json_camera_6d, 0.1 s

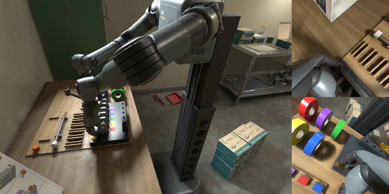R -345 -11 994, -49 75 45, 87 37 32, 96, tips 17 -10 123, 29 104 124, 6 104 125, -13 41 66. L -252 118 793, -5 29 96, -6 -96 29, 96, tips 17 10 123, 29 -104 124, 6 -103 125, -13 -40 67. Base. Camera 673, 2 -83 -56
{"right": {"position": [-0.345, -0.011, 0.994], "rotation": [-0.072, -0.551, 0.831, 0.869, 0.374, 0.323], "gripper": 0.096, "thumb": [0.017, -0.010, 0.123], "index": [0.029, 0.104, 0.124], "middle": [0.006, 0.104, 0.125], "ring": [-0.013, 0.041, 0.066]}, "left": {"position": [-0.252, 0.118, 0.793], "rotation": [-0.997, 0.039, -0.068, -0.057, -0.957, 0.286], "gripper": 0.096, "thumb": [0.017, 0.010, 0.123], "index": [0.029, -0.104, 0.124], "middle": [0.006, -0.103, 0.125], "ring": [-0.013, -0.040, 0.067]}, "base": [0.000, 0.000, 0.000]}

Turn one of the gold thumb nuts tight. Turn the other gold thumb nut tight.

{"right": {"position": [-0.340, -0.001, 0.983], "rotation": [-0.398, -0.509, 0.763, 0.787, 0.238, 0.569], "gripper": 0.096, "thumb": [0.017, -0.010, 0.123], "index": [0.029, 0.104, 0.124], "middle": [0.006, 0.104, 0.125], "ring": [-0.013, 0.041, 0.066]}, "left": {"position": [-0.264, 0.121, 0.797], "rotation": [-0.935, 0.199, -0.293, -0.279, -0.925, 0.260], "gripper": 0.096, "thumb": [0.017, 0.010, 0.123], "index": [0.029, -0.104, 0.124], "middle": [0.006, -0.104, 0.125], "ring": [-0.013, -0.040, 0.067]}, "base": [0.000, 0.000, -0.001]}
